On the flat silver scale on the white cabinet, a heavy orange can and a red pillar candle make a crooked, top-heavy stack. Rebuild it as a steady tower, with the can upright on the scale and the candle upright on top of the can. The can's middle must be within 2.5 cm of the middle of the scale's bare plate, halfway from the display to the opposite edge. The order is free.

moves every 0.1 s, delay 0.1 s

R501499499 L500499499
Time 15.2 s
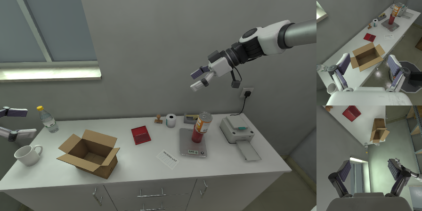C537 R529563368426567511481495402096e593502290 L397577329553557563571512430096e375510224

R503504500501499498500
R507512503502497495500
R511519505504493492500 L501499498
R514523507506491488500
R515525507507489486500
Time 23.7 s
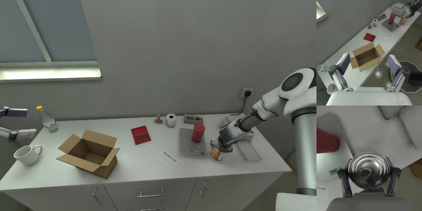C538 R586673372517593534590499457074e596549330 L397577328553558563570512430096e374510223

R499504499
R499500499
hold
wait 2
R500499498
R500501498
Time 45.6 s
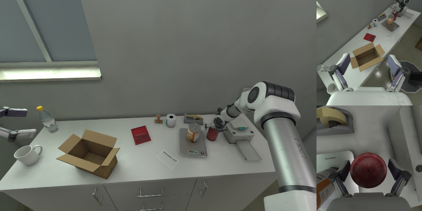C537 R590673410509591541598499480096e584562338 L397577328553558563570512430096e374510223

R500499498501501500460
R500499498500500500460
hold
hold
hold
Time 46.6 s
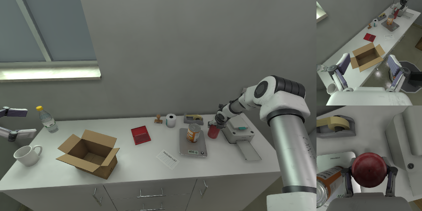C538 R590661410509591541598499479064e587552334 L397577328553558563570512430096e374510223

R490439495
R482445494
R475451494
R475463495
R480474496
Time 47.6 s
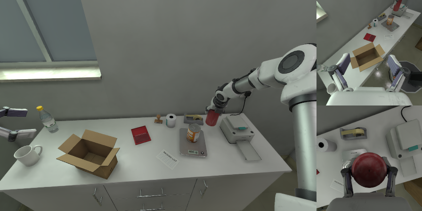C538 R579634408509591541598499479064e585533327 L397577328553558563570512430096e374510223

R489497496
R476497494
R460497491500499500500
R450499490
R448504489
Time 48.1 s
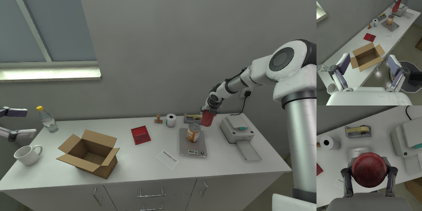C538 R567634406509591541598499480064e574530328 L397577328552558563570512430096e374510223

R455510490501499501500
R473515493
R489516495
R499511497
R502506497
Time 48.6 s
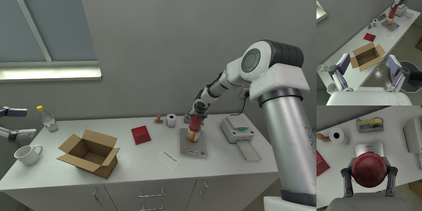C538 R554641404508590542598500480064e563531330 L398577328553558563570512430096e375510223

hold
hold
hold
hold
hold
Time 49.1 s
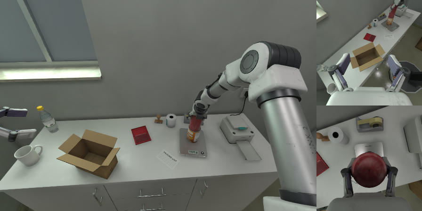C537 R555641404509590542598500481064e563532331 L397578328553557563570512430096e375510224

R501501498500500500531
R501500498
hold
R501498499
hold
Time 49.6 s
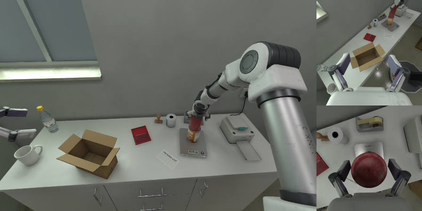C537 R555641404509590542598499481095e563532331 L398577328553558563570512430096e375510224

R500496498
R500488494
R498477488
R497463480
R495453473
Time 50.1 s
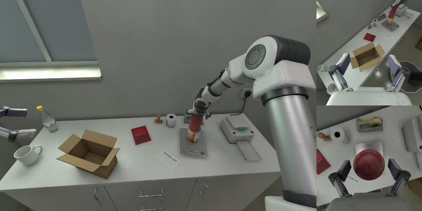C538 R554635401509590542598500481095e564528328 L398578328553558563570512430096e375510223

R494452465
R493459459
R494472462
R495483470
R497493483
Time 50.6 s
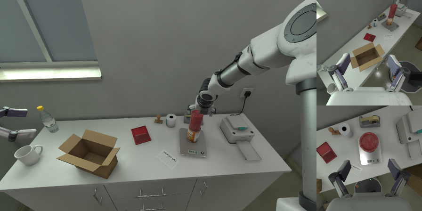C537 R551616386509590543598500481095e566510314 L397577328553557563570512430096e375510224

hold
R501500498
hold
hold
hold
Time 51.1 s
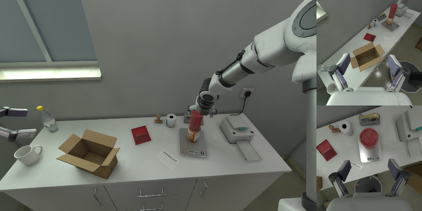C537 R550615383509590542598500481095e566508310 L397577328553558563570512430096e375510224

hold
R501500499
hold
R502500499
hold
hold
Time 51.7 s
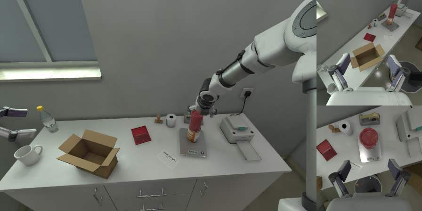C537 R550615383509590542598500481095e566508311 L397578328553558563570512430096e375510224

hold
hold
hold
hold
hold
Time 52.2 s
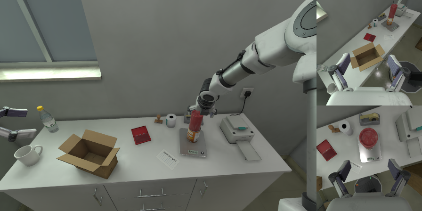C537 R550615383509590542598500481095e566508311 L397577328553557563570512430096e375510224

hold
hold
hold
hold
hold
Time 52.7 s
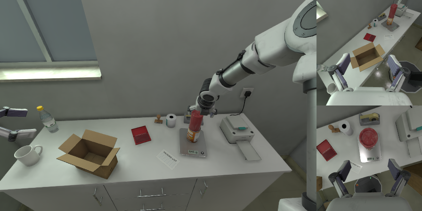C537 R550615383509590542598500481095e566508311 L397577328553558563570512430096e375510224

done
